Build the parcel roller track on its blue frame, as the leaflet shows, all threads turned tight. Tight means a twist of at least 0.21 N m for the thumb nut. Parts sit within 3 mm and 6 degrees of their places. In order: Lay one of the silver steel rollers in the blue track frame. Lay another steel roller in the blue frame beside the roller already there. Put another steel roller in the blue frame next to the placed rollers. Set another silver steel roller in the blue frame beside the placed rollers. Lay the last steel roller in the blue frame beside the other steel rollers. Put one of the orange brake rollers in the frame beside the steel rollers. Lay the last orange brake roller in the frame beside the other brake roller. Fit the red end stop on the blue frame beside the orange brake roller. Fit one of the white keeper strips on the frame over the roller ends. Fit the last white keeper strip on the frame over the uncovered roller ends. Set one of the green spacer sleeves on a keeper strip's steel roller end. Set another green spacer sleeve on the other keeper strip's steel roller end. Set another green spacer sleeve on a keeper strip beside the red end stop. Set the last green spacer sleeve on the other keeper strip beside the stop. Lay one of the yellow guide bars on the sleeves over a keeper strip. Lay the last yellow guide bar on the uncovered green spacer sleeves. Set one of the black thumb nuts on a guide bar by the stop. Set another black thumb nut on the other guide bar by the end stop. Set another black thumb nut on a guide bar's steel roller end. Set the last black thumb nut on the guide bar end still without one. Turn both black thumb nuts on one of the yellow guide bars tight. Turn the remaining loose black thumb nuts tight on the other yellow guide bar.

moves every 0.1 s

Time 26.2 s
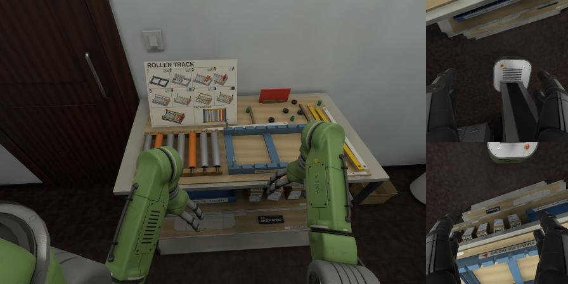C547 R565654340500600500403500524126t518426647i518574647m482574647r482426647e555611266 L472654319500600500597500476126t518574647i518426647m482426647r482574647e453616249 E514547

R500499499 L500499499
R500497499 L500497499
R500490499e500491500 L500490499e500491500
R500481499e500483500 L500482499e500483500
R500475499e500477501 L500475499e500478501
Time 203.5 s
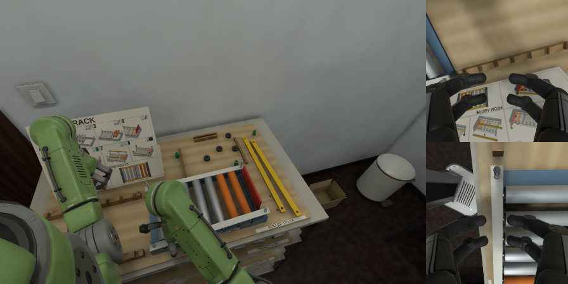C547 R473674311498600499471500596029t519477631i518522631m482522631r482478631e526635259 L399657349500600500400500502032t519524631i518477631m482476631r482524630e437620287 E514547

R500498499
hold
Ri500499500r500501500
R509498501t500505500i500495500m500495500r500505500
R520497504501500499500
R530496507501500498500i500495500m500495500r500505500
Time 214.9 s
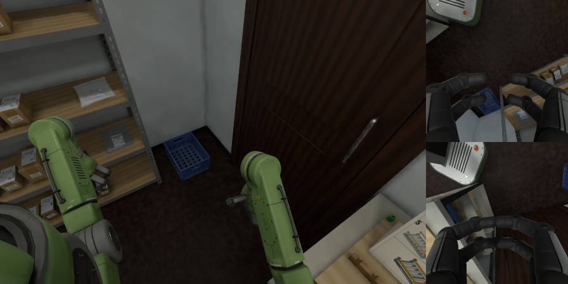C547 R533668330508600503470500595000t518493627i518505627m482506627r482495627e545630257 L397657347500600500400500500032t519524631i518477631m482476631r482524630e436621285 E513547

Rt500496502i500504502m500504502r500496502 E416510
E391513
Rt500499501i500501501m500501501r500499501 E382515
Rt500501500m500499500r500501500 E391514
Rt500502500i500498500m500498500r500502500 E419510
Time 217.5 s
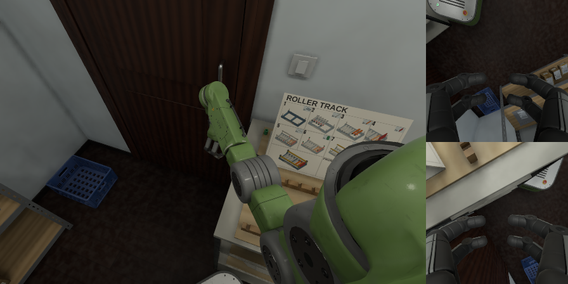C552 R512672377517597484432499426032t518476631i518524631m482524630r482476630e525611312 L349657258500600500422500437032t519524631i518477631m482476631r482524630e418620234 E474552

R537503537497467494500
R537503537497466493500
R537503537498466493500
R537503537500467492500
R537503537501467492500e506506512
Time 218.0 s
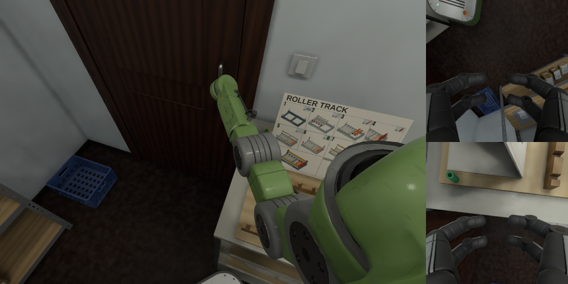C552 R533674397535593494486499401032t518476631i518524631m482524630r482476630e527606325 L349657258500600500422500437032t519524631i518477631m482476631r482524630e418620234 E474552

R537503536501466492500e507511508 Le499501501
R537504535502467492500
R537503535503469493500
R536504528503475494500
R535504518502485496500
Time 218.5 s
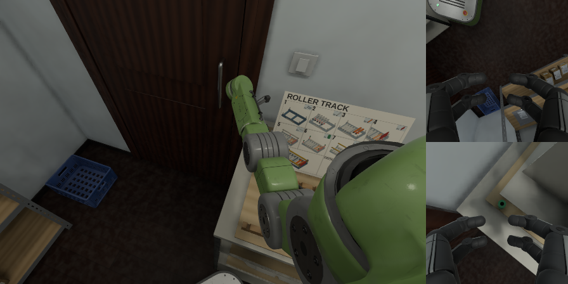C552 R552675414543589516536499407032t518476631i518524631m482524630r482476630e532608328 L349655258500600500422500437032t519524631i518477631m482476631r482524630e418618234 E474552

R532505509
R529505505501498500500
R526505503501499500500
R522504501
R516502500
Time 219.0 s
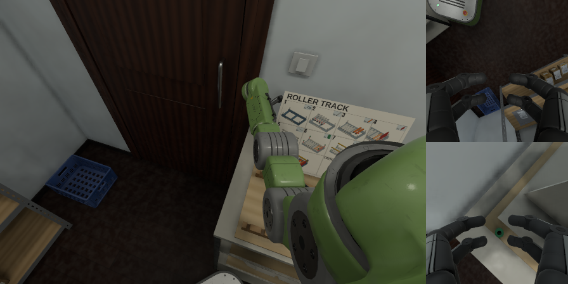C552 R566678417543588518539499408032t518476631i518524631m482524630r482476630e539609329 L349655258500600500422500437032t519524631i518477631m482476631r482524630e418618234 E474552

R508500500
hold
hold
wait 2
R499499499
hold
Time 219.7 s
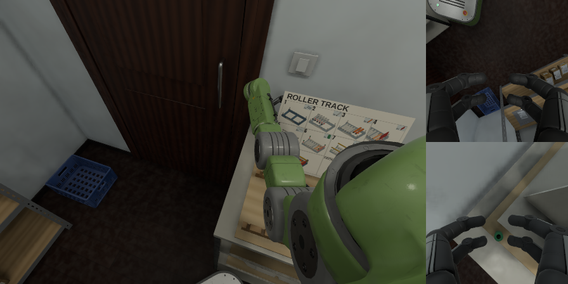C552 R567678417543588518539500408032t518476631i518524631m482524630r482476630e540609330 L349655258500600500422500437032t519524631i518477631m482476631r482524630e418618234 E474552

hold
R500499498
hold
hold
R502508498
R503516496501500500500
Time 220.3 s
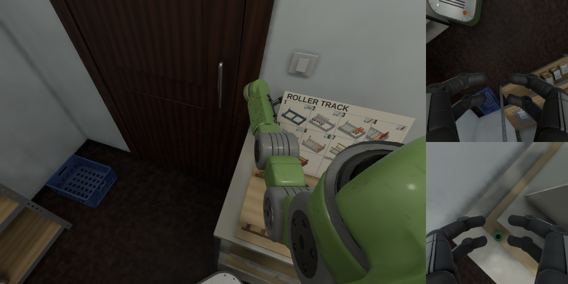C552 R567680417543588518539499408032t518476631i518524631m482524630r482476630e540609330 L349655258500600500422500437032t519524631i518477631m482476631r482524630e418618234 E474552

R502518497
R501514498
R500508499
hold
hold
hold
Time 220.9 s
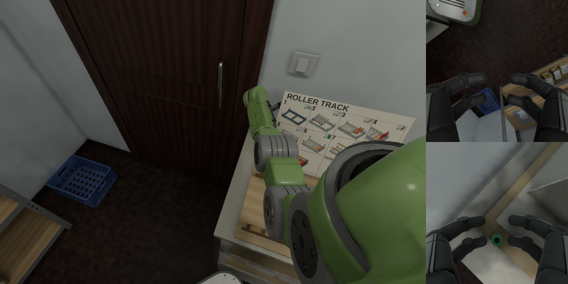C552 R567685416543588519539500408032t518476631i518524631m482524630r482476630e540612329 L349655258500600500422500437032t519524631i518477631m482476631r482524630e418618234 E474552

Rt500507499i500495500m500495500r500505500
R501500499
R501501499t500505500i500495500m500495500r500505500
Rt500502500i500495500m500495500r500505500
Ri500495500m500495500r500505500
